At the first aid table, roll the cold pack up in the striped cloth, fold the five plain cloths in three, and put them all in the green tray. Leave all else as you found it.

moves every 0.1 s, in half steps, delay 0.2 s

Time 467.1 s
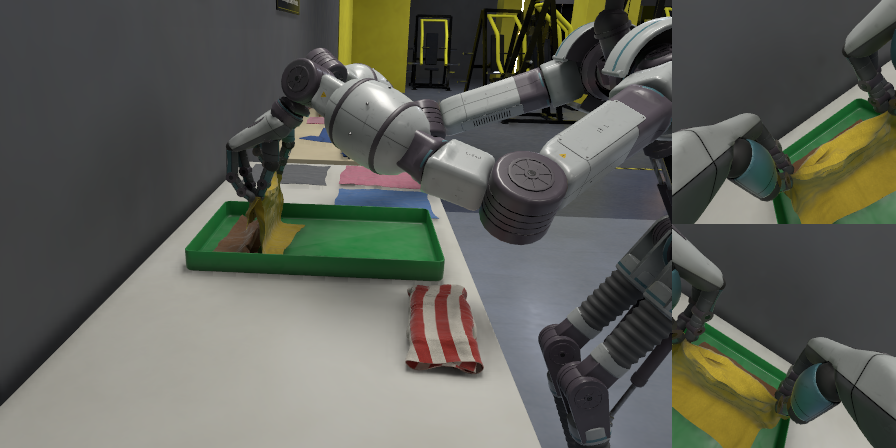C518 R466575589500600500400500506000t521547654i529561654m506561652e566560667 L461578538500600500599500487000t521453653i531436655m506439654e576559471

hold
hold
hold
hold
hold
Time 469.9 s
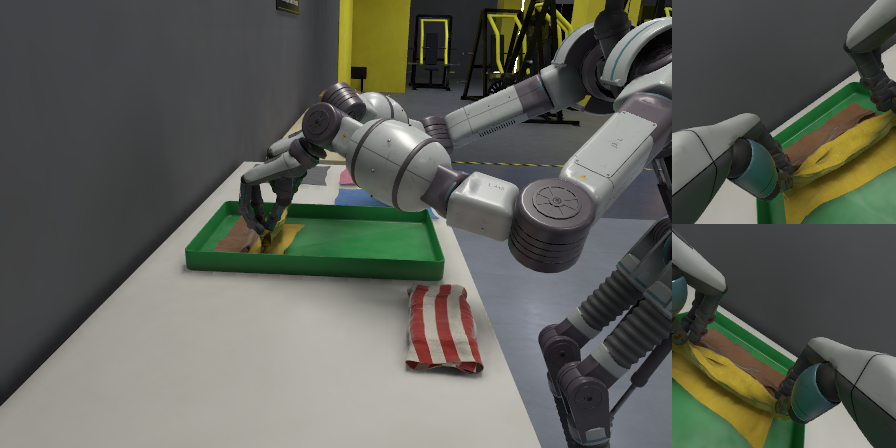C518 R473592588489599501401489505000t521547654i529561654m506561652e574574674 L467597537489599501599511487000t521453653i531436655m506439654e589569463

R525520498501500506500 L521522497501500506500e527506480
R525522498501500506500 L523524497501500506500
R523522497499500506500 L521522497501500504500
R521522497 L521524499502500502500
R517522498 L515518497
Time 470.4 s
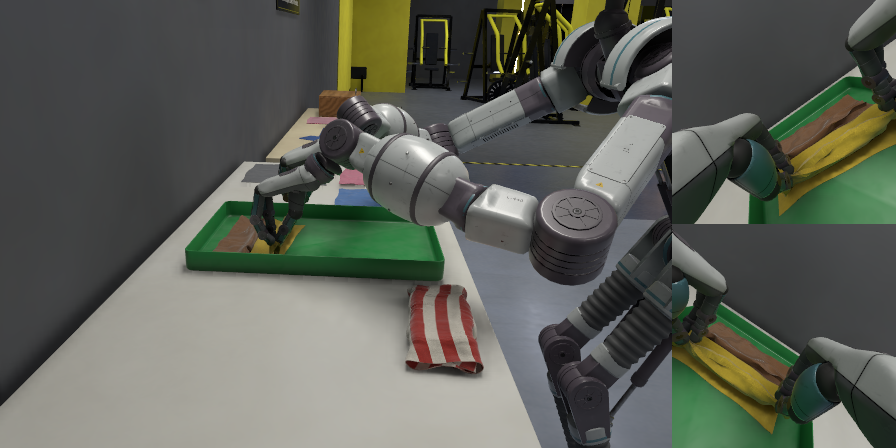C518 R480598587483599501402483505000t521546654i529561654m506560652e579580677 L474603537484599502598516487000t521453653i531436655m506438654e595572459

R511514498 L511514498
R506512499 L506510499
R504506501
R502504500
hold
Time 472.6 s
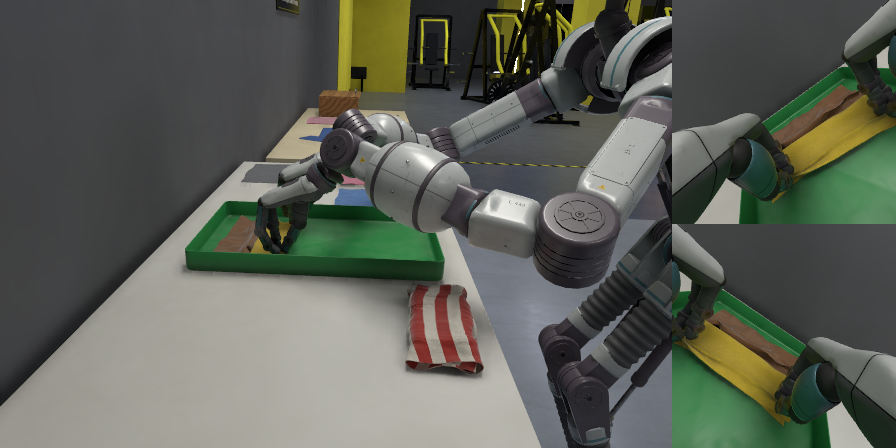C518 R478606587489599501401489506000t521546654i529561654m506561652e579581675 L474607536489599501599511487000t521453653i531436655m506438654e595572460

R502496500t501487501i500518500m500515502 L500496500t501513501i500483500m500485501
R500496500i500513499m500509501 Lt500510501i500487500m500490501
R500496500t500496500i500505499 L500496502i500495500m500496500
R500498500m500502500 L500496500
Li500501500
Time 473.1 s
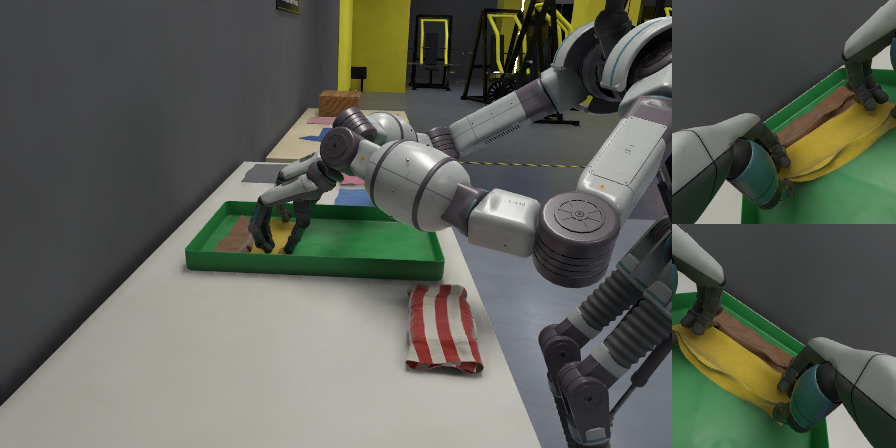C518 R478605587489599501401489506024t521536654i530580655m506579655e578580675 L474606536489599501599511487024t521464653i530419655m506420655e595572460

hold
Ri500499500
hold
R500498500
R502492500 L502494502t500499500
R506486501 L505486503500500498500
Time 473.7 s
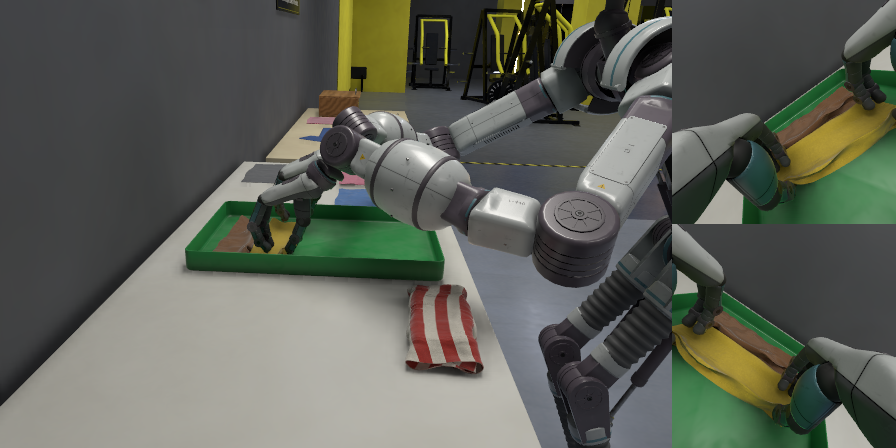C518 R478604587489599501401489506024t521536653i530580654m506580654e578580675 L474606536489599501599511487025t521465653i530420655m506419654e594572460

R511476505498500498500 L509474504501498496500
R515468506499500496500 L514466503501498496500
R515458506499500494500 L515458506499500496500
R518456504500500492500 L518456504499500494500
R518456504499500494500e488478506 L517456506499500494500
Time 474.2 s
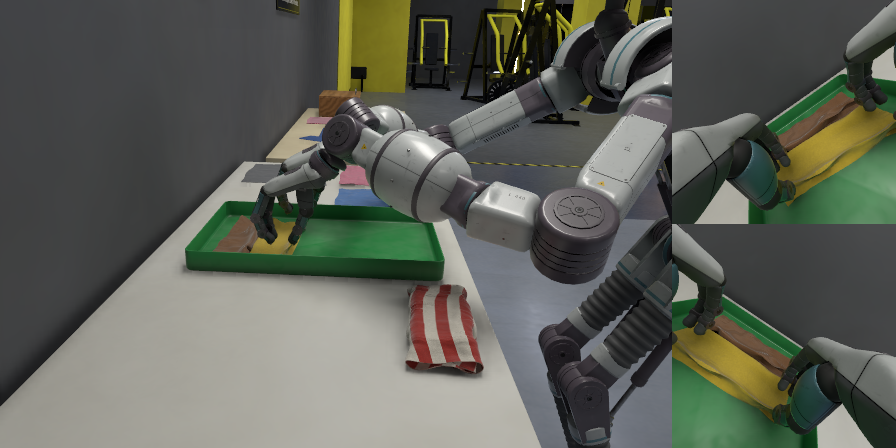C518 R481598588492600501401492506024t521536653i530580654m506580654e578578676 L477599537492600501599508487024t521464653i530420655m506419654e593570459

R516462504499500496500e490480508 L513462505499500494500
R511470505501500496500 L511472505
R508480502 L508480502501500496500e493486496
R504490501500500498500
L500496500
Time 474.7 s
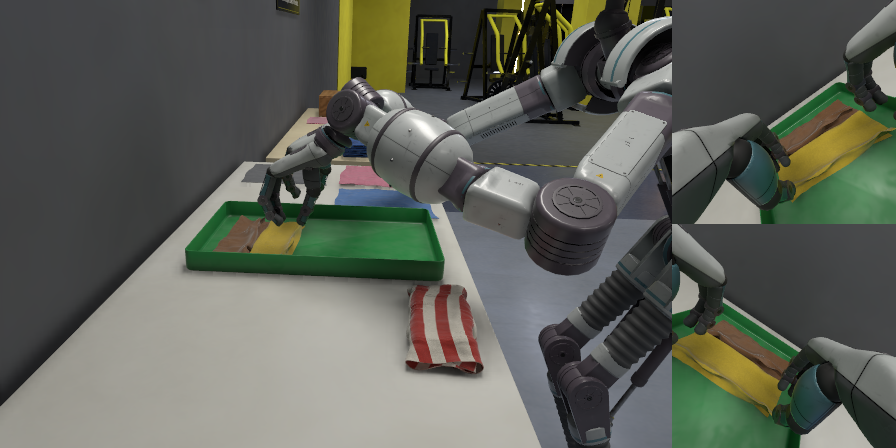C518 R485589589496600500400496506024t521536653i530580654m506580654e575574677 L481590538496600501599504487024t521464653i530420655m506419654e591566459

R500500500
hold
hold
hold
R497504497498500498500 L495504497498500498500
R493510496499500494500 L487508495499500494500
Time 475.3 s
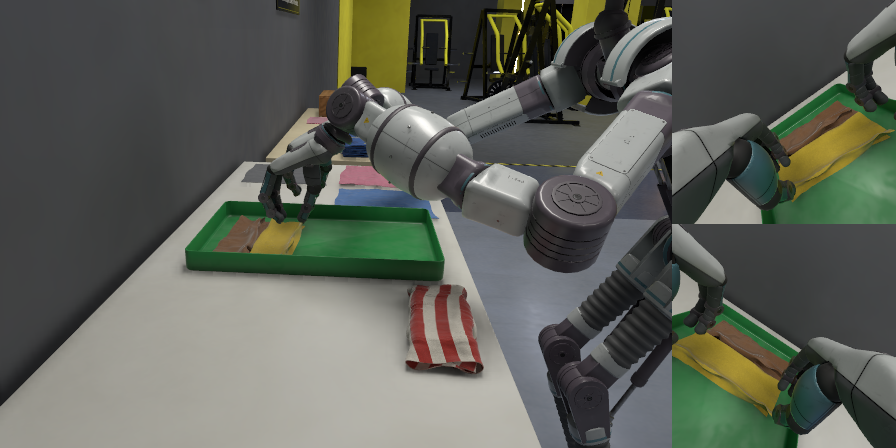C518 R485589589496600500400496506024t521536653i530580654m506580654e575574677 L481590538497600501599504487024t521464653i530420655m506419654e591565459

R487516495500500490500 L477516493498500489500
R483522494499500485500 L469522491497500487500
R481530494498500481500 L467530492498500483500
R483536494498500481500 L467536492496500481500
R484540496500500482500 L469538493496500481500
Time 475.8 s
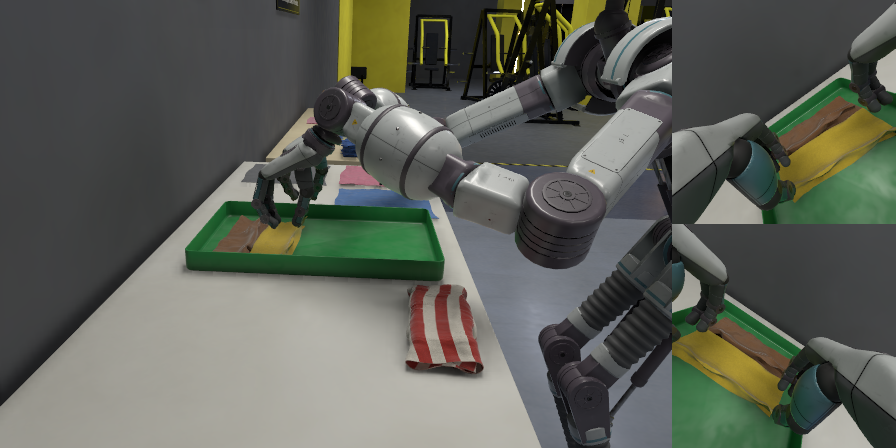C518 R482593588507600499400507506024t521536653i530580654m506580654e573574672 L475594536507600499599493487024t521464653i530420655m506419654e585565464

R486540499500500482500 L472540496498500483500
R488538499499500485500 L480538499499500487500
R492536500500500492500 L488536499498500491500
R496530499 L494528501
R500520500 L496520499
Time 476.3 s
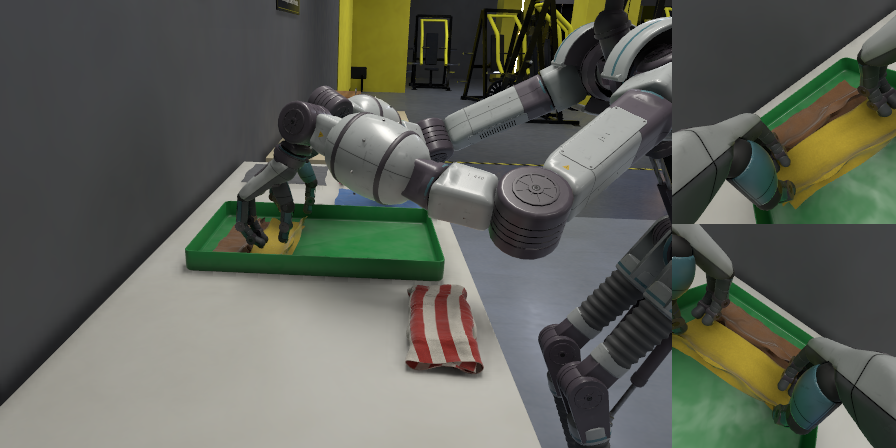C518 R480603587521598499402521506024t521536653i530580654m506580654e572574666 L470604535521598497597479488024t521464653i530420655m506419654e579565472

R500510500 L498510500
hold
L500500502
hold
hold
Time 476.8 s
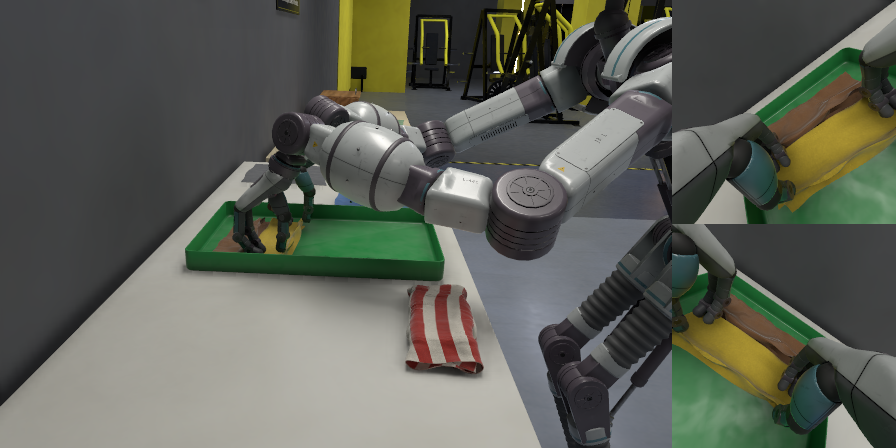C518 R479606587521598499402521506024t521536653i530580654m506580654e573575666 L469607536521598497597479488024t521464653i530420655m506419654e579566473

hold
L500502500
R500502500
hold
L500502500
R500502500
L502504498
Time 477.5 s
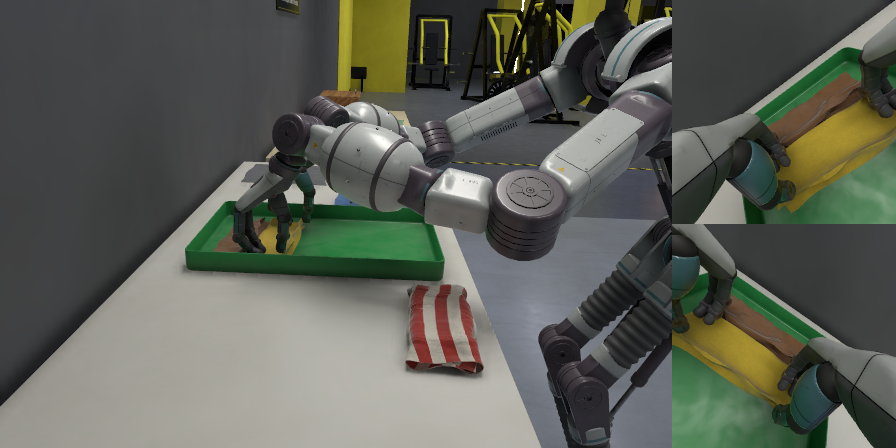C518 R479606587521598499402521506024t521536653i530580654m506580654e573575666 L469607536521598497597479488024t521464653i530420655m506419654e579567473

R502502500
hold
hold
hold
R498502500 L498500500
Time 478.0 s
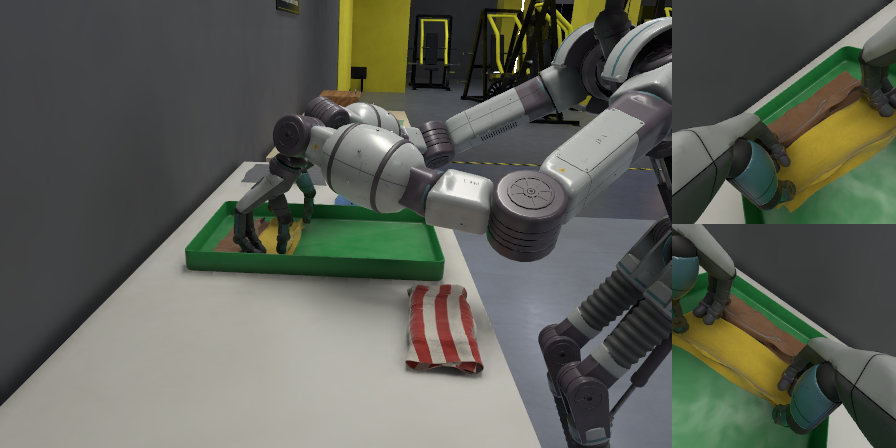C518 R480607587521598499402521506024t521536653i530580654m506580654e573575666 L469608535521598497597479488024t521464653i530420655m506419654e579567473

R496502501 L498502502
R492502500 L496502501
R489502502 L494502501
R487502501 L492502500
R487502501 L492504500
R489502502 L494502501
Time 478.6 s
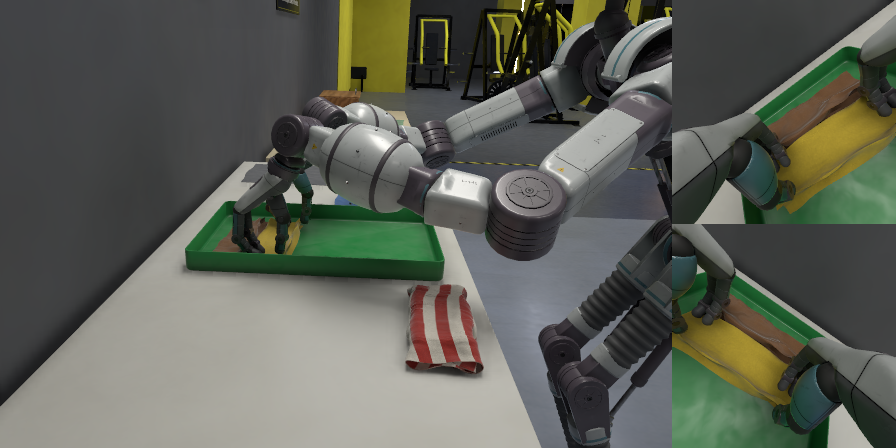C518 R478607587521598499402521506024t521536653i530580654m506580654e572575665 L468608536521598497597479488024t521464653i530420655m506420654e578567474

R492504500i500501501 L494502501
R494502501 Li500499500
hold
Rm500501501 Li500498500
R500504500i500502500
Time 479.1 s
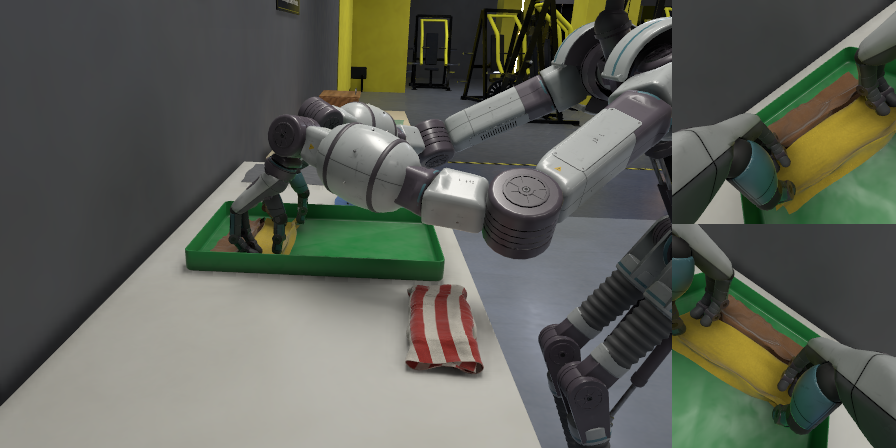C518 R476607587521598499402521506024t521536653i530579655m506580655e572574664 L467608536521598497597479488024t521464653i530420654m506420654e578567475

Lm501500501
R500500500m500501500 L500500500
R500492500500500502500 L500492500502500502500
R502482500499500504500m500502500 L502482500501500504500
R506472501499500506500m500501500 L506472501501500506500
R510464502500500508500i500499500m500499500 L509466504502502509500i500501500
R513462505501500513500m500499500 L517462508503504513500m499500499
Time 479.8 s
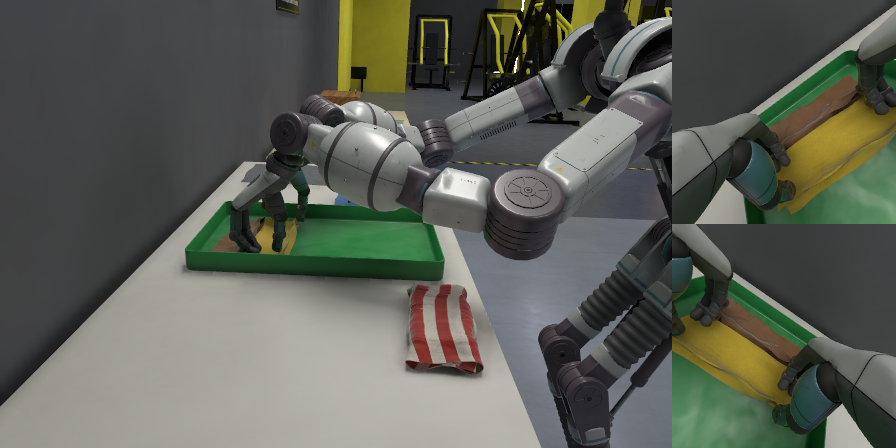C518 R476603588518598498402518506025t521536653i530581655m506581655e572574666 L468604536517598498598483487024t521464653i530419655m506420655e579566473

R517464508501500515500 L522464511503504515500
R520466513501500515500 L527464514503504515500
R520468519501500513500 L531468517501502513500
R518474519501500513500 L530474519502502511500
R516482518500500510500e511500531 L527480518502502509500
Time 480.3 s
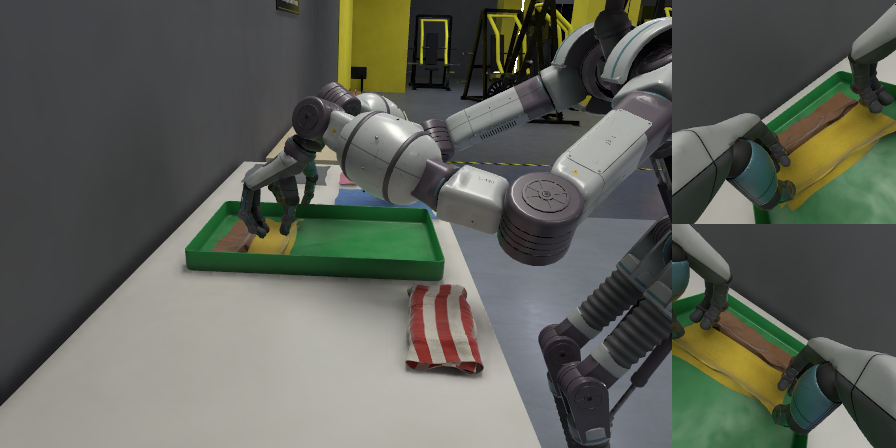C518 R480594591505600499400505506024t521536653i530580655m506580655e574575673 L474595539505600499599495484024t521464653i530420655m506420654e584567466

R514488511501500506500 L521486515503502507500
R508492508 L514492509501502504500
R503500503500500500500
hold
hold
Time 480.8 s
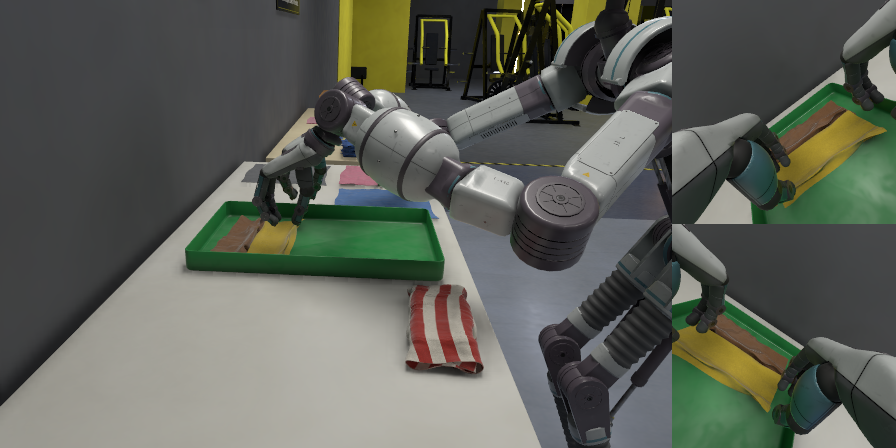C518 R483592593500600500400500506024t521536653i530580655m506580655e576575678 L477593542500600500599500483024t521464653i530420655m506420654e587567464

hold
R496500489500498500500t500498500i500502500m500501500 L499500496t500502500i500498500m500498500
R491500477 L496500491500502500500
R486502462500496500500t500499500i500501500 L491504486
R482506453500494500500 L488506483500504500500
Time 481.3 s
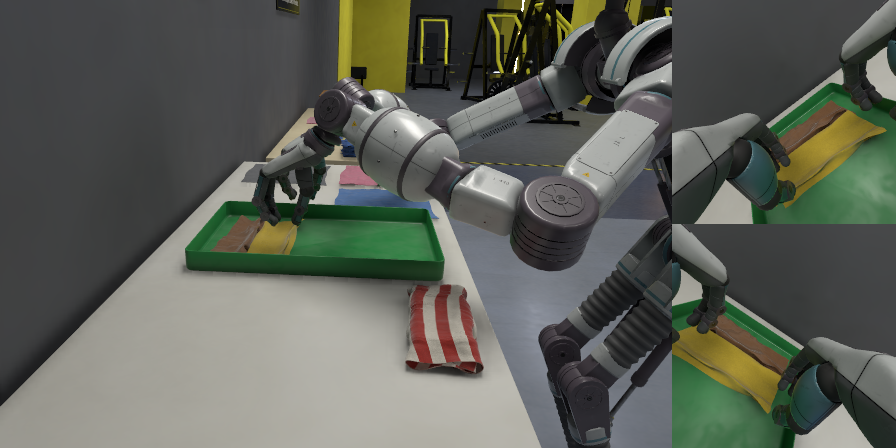C518 R482592591501600499400501505027t521534653i530582655m506581655e575575676 L477592542500600500598500482026t521465653i530419655m506418654e587567464

R480510446500492500500 L486510480500506500500
R478512446500492502500 L484512480500506500500
R479516448500492502500 L486518480500504500500
R482520455500492500500e489494467 L489522483500504500500
R486524464500492500500e491496475 L491524486500506500500
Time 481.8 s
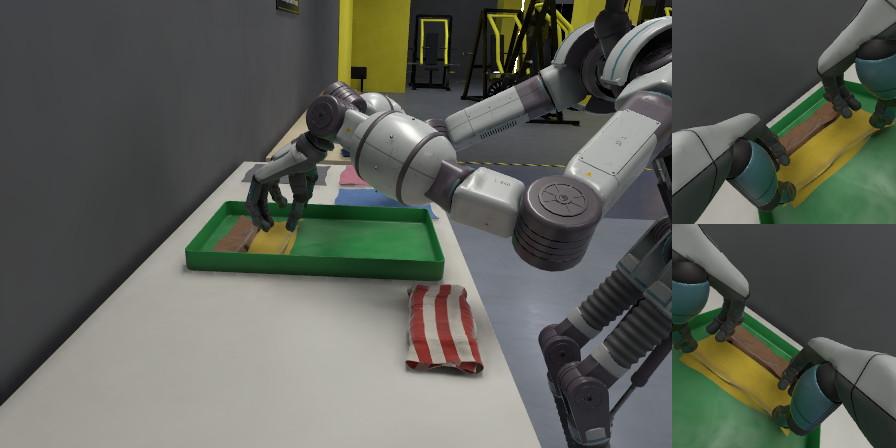C518 R476594578501600500400501499027t521534653i530582655m506581655e572574665 L473595537500600500598500478027t521466653i530418655m505418654e588567463

R490526471500492502500 L492526488500506500500e503498495
R495528478500492502500 L495528493500506500500
R495528487500494500500 L497528495500506500500
R497532495500496500500 L498532498
R498532498 L498532500
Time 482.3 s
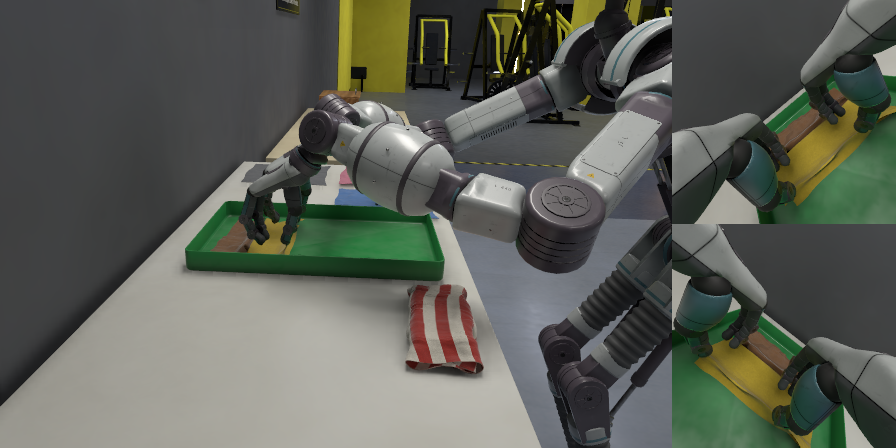C518 R474601571501600500400501492027t521534653i530582655m506581655e571574660 L472602534501600500596499473027t521466653i530418655m505418654e589568462

R500528500 L500528500
R500520500 L500522500
hold
hold
R500500500 L500500500
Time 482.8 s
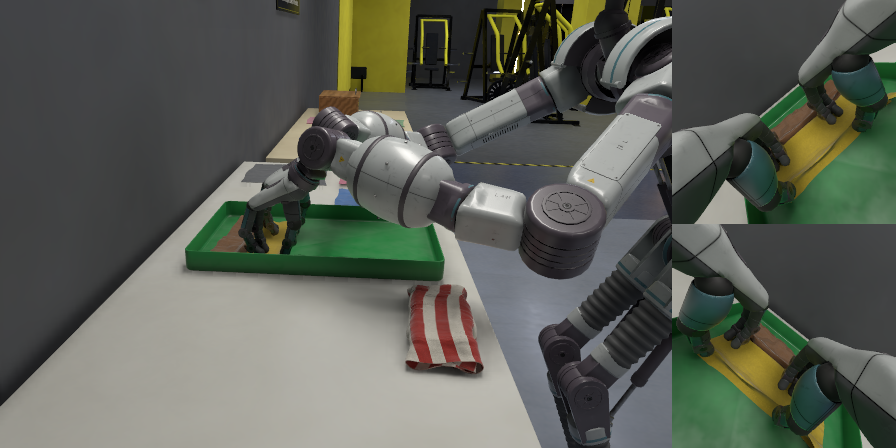C518 R474607571501600500400501491027t521534653i530582655m506581655e573577660 L472608534501600500596499473027t521466653i530418655m505418654e590570462

hold
hold
R500504500 L500504500
R500508500 L500508500
R500508500 L500508500
R500506500 L500506500
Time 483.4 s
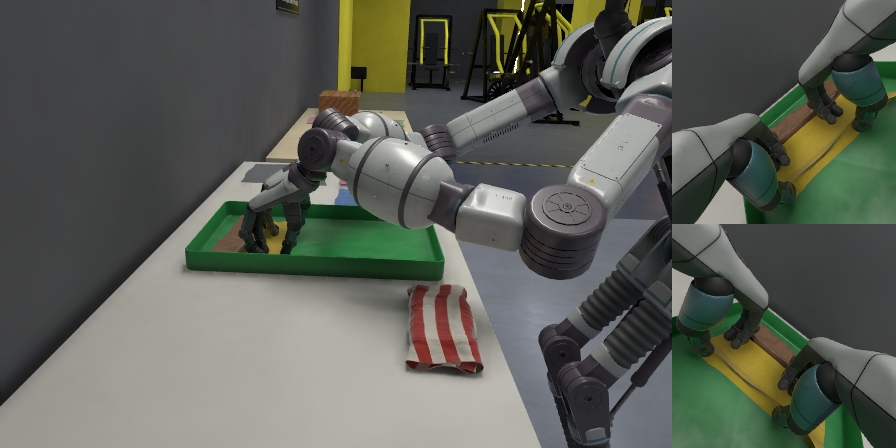C518 R474608571501600500400501491027t521534653i530582655m506581655e573577660 L472609534501600500596499473027t521466653i530418655m505418654e590570463

L500506500
Rm500501500 L500506500
R500506500
Li500501500m501500501
hold
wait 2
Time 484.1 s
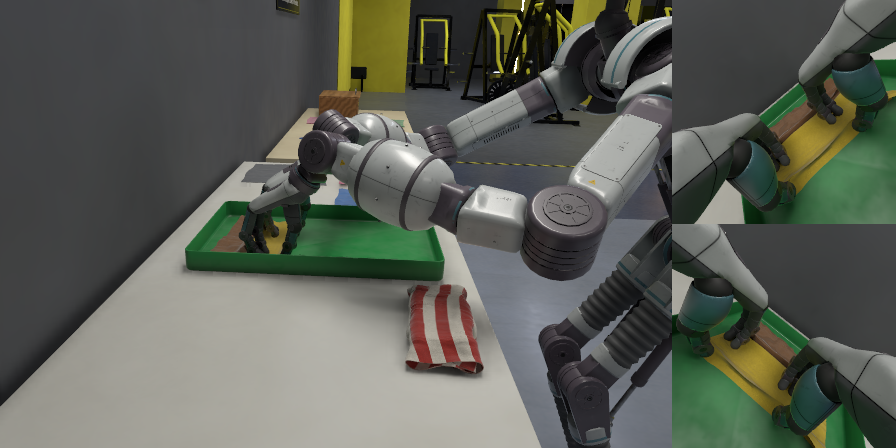C518 R474608571500600500400500491027t521534653i530582655m506582654e573577660 L472609534500600500596500473027t521466653i530419655m506419654e590570463

R500508500500500502500 L500508500500500500500
R502508500499500506500i500501500 L502508500501500504500
R502508500499500506500 L502508500503500505500m499500500
R502506500 L502506500502500502500
Lt501500500i500499500m499500500
Rt500499500
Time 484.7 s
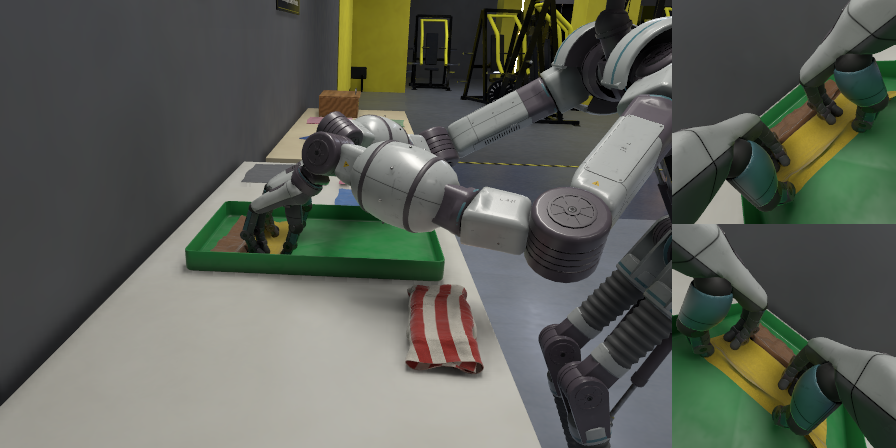C518 R474608571496600499400496491027t521535653i530582655m506582654e574579661 L472609534498600501596503473026t520465653i530419655m506419654e592571462

Ri501499500 Lt502501500m500499500
Rt500498500
hold
R500506500502500502500 L498506500
R500508500501500506500
Ri499500500
R500508502t501498501 Lm501499501
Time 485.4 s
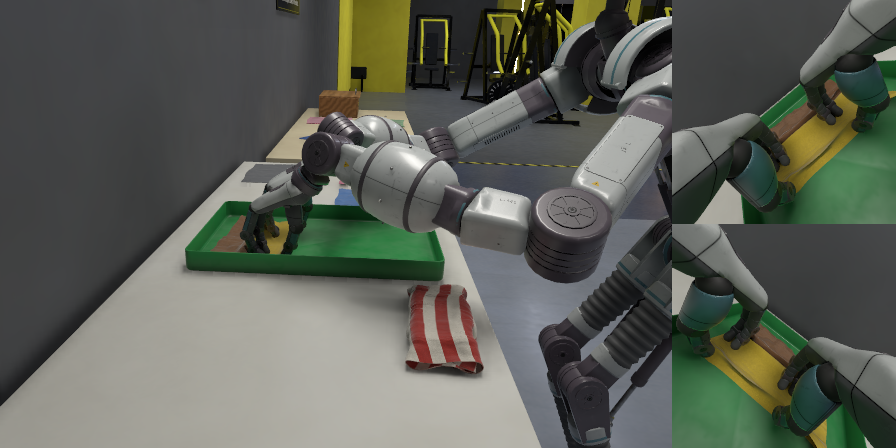C518 R474608571494600499401494491027t521535653i531582655m506582654e574579662 L472609534498600501596502473027t521465653i530418655m505418654e592571462

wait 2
Rt500497501i500501500 Lt501502501
R498508500t500492501i500504500m500504500 Lt501507501i500496500m500495500
R494506499t500488501i500508500m500507500 L496506501t501511501i500492500m500490500
R492506498t500482500i500510500m500510500 L493506503t501516500i500490500m500485500
R492506498t500480500i500510500m500510500 L491506502t501518500i500491500m500485500
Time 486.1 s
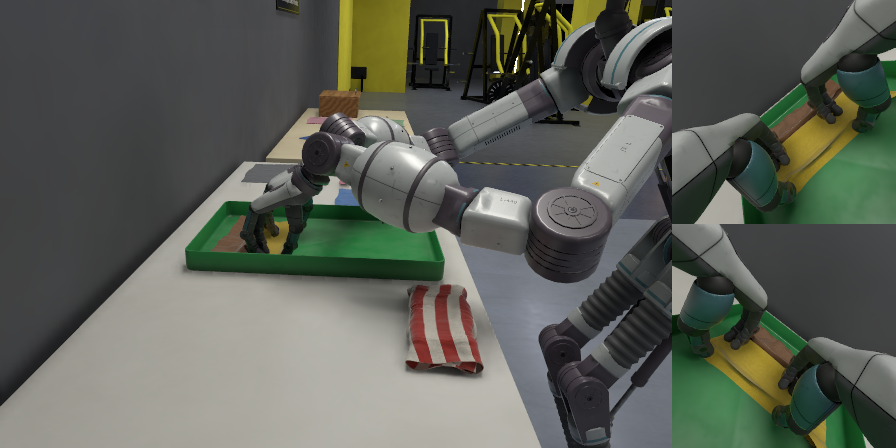C518 R474608571494600499401494491033t522532653i530586655m506586654e574579662 L472609534498600501596502473034t522469653i530414655m506414655e592571462

R494506501t500482499i500506500 L492506500t501516499i500494500m499488499
R494506501m500503500 L494504501i500496500
R492506500500498500500 L493504503t499500500
R492504498500498498500t500496500 L491504502t499494501m500499501
R492504500t500506501i500498500m500499500 L491504502500500498500t499492501i500499500m500501501
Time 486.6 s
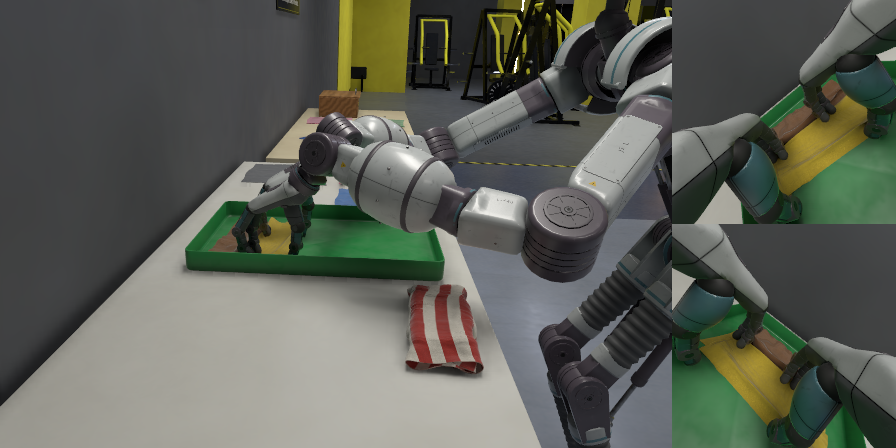C518 R472608571495600499401495491062t522513652i530595655m506595655e574579661 L470610535497600501596503473065t523487653i530405654m505398653e591571463

R492504500t500515500i500494499m500497499 L491504502t499493500m500502501
Rt501523499i500490499m500495499 Lt499494500m500503501
R496506499t501521498i500490499m500495499 Lm500503501
Rt500512498m500495499 Lt500499500
Rt500503500m500495500 L500506500i500501500m501500500
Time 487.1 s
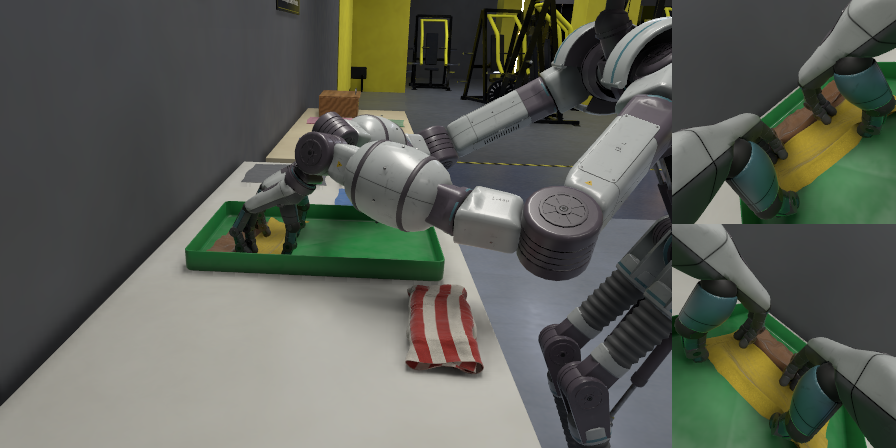C518 R471608571496600499401496490037t522531652i530586654m506591654e573578660 L469609535498600501596502473054t521478653i530404654m505402654e589571464

Rt499498501 Lt500496500i500504500m500502500
Rt499496501i500500501 Lt501493499i500505500
Rm500498501 Lt500495499m500502500
Lt500496500i500503500m500503500
Rt500498501i500499500m500498500 Lt500498500m500503500
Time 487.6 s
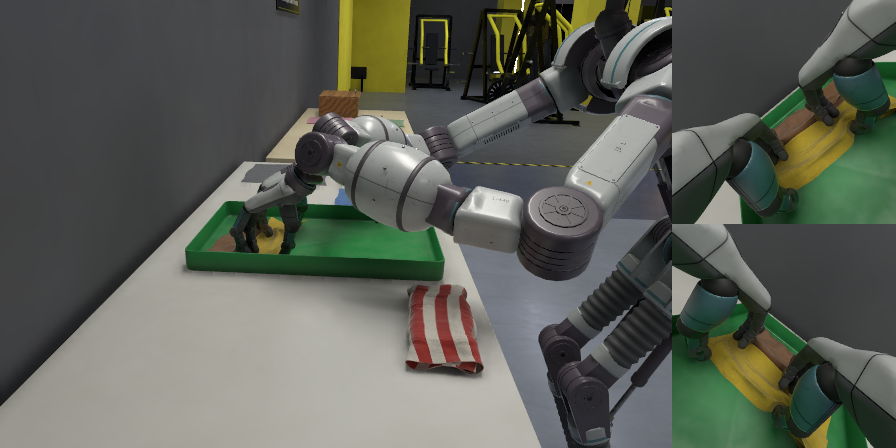C518 R471609571495600499401495490031t522533652i530583654m506585654e573578660 L469610535498600501596503473045t522472653i530409654m506404654e590571464

Rt500499501m500498500 Lt500498500i500502500m500503500
Rt500500501i500499500 Lt500497500i500503500m500503500
Lt500498500
Ri500499500m500499500 Lt500499500m500502500
Ri500499500 Lm500502500
R500502500m500499500 L500502500
R500494500t500498500i500501500m500501500 L500494500t500503500i500499500m500501500
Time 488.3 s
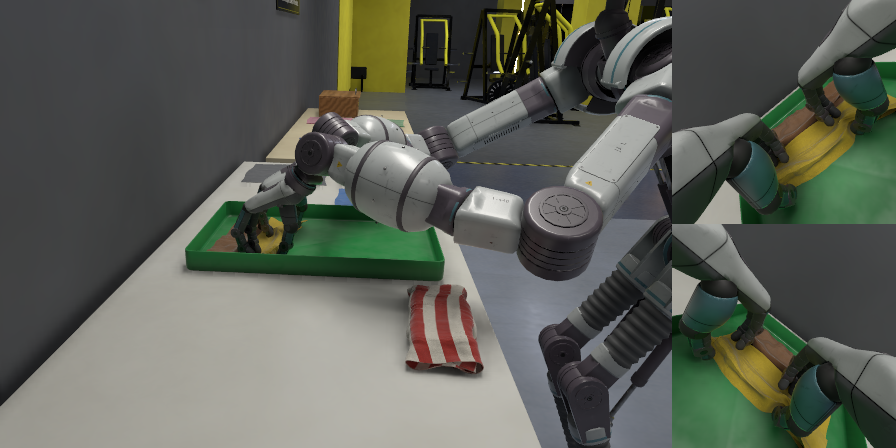C518 R471608571495600499401495490028t522534653i530582654m506583654e573578660 L469610535498600501596503473038t522469653i530412654m506408654e590571464

R500484500t500496500i500503500m500503500 L502484500t499506500i500496500m500499500
R502470500500502500500i500504500m500504500 L502472498t499507500i500495500m500498500
R506462501 L506462499498498500500i500496500
R509460506500506498500 L508460502498496498500
R511462515501508496500 L507460504500494498500
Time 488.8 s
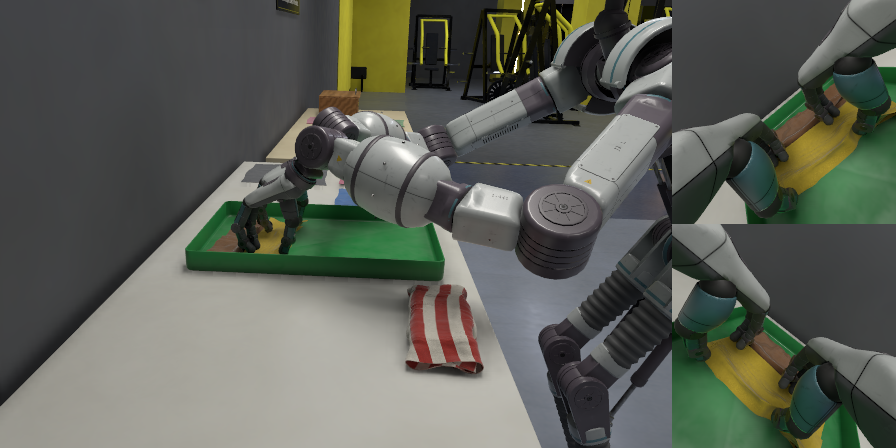C518 R472602571495600499400495492035t522530653i530585654m506586654e572576660 L470603535498600500596502474048t521476653i530407655m506407654e589570463

R513462525501510496500i500501500 L507464504500492498500
R514466536501510496500 L509466504498492498500
R518468545501510496500e501490533 L511470507498492498500
R519474552501510496500e503492540 L512472509498492498500
R519480552501508496500 L514480509500492498500
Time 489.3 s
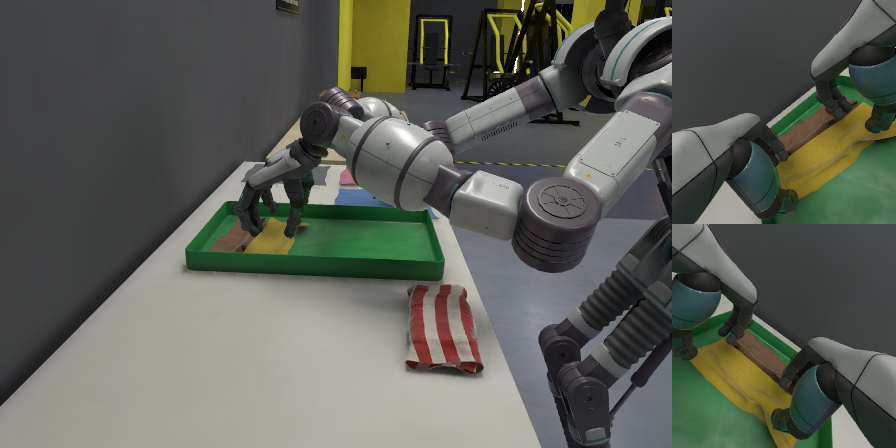C518 R475594578498600500400498500036t522530653i530586654m506586654e572574664 L472595536500600500598500480049t521476653i530407655m506407654e587567463

R518488547501506496500 L511486507500494500500
R514492536500504498500 L509494504
R509496525500504498500 L505496503498498500500
R506500512
R501500504
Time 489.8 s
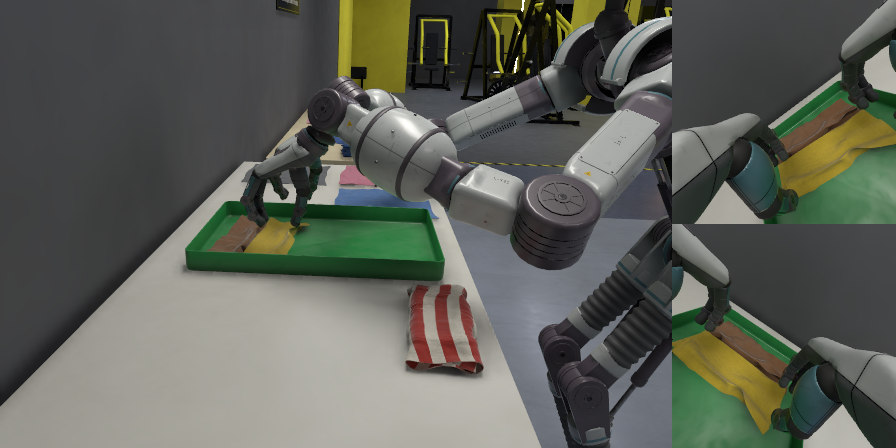C518 R479590588500600500400500505036t522530653i530586654m506586654e574575672 L474592537500600500599500484049t521476653i530407655m506407654e587566463

L500502500500500498500
hold
hold
R496502491t500501500i500498500m500498500 L502500498
R494504480500502502500t500504500i500496500m500495500 L503502495500502500500
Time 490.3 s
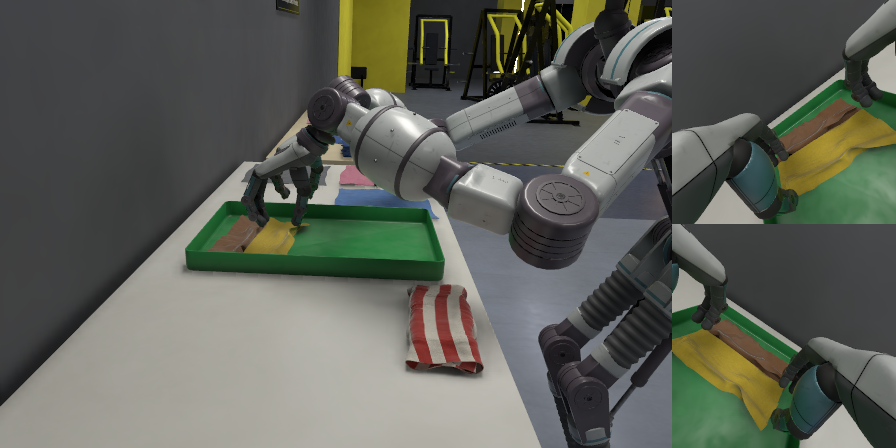C518 R480590589500600500400500506036t522530653i530586654m506586654e574574673 L474592538501600499599499484049t521476653i530407655m506407654e587566463

R491508469500506502500 L507504489500504500500
R489514460500508502500i500496500m500495500 L509506486500506500500
R486518456502508502500t500503500i500496500 L514504485502508500500
R486524456501510504500e491500459 L514504483502508500500
R487528460501510504500t500503500i500498500m500499500 L514504483500508502500
